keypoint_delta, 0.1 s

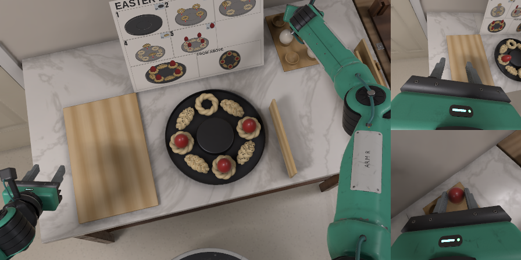R 330 1108 769, 16 74 65, 97 0 -24, 42. L -366 942 210, 3 68 73, 100 0 -4, 52. Base. Camera 1149, -1 95 32, 100 1 0

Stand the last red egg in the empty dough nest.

R499493500505500499496500501 L500500500 B500500500
